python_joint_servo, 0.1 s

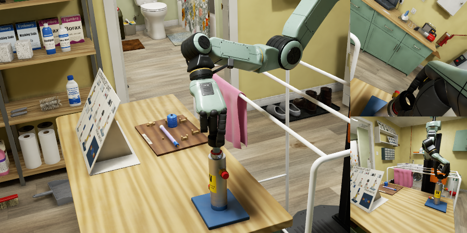R joints -11 39 72 34 -95 -61, 688 244 256, 0 0 -100, 18 98 0, 26, tips 19 25 148, 19 87 150, 8 54 76, -14 51 68. Torso joints 775. Camera 1108 1253 830, -26 -87 -42, -94 32 -8
arm.servo_j([-0.196, 0.681, 1.261, 0.596, -1.656, -1.058])
arm.gripper.move(0.026)
arm.move_thumb(0.019, 0.025, 0.148)
arm.move_index(0.019, 0.087, 0.150)
arm.move_middle(0.008, 0.054, 0.076)
arm.move_ring(-0.014, 0.051, 0.068)
torso.move(0.775)

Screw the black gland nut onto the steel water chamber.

arm.servo_j([-0.196, 0.677, 1.252, 0.595, -1.645, -1.065])
arm.gripper.move(0.011)
arm.move_thumb(0.021, 0.041, 0.145)
arm.move_index(0.021, 0.072, 0.147)
arm.move_ring(-0.014, 0.050, 0.068)
